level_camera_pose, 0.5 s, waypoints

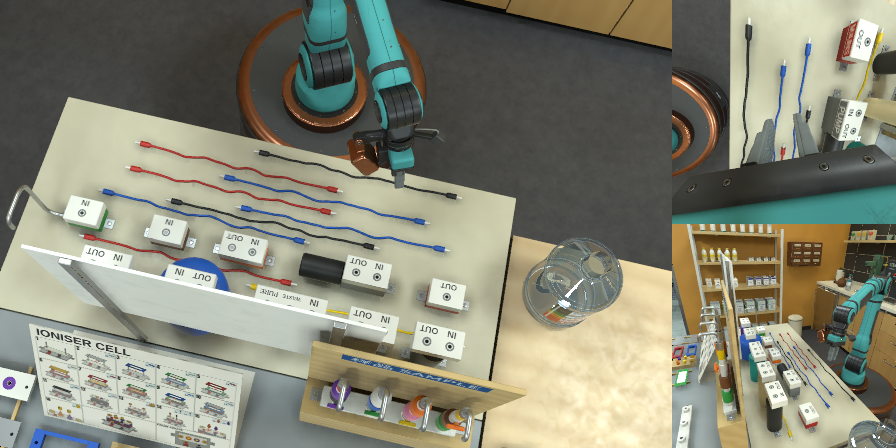R 220 1549 654, 11 95 -28, 14 -29 -95, 27. Base. Camera 2494, 5 94 33, 100 -5 0
R555887414511595472514471405027 B500500500

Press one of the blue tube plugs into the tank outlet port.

R571916402539592491478500402027
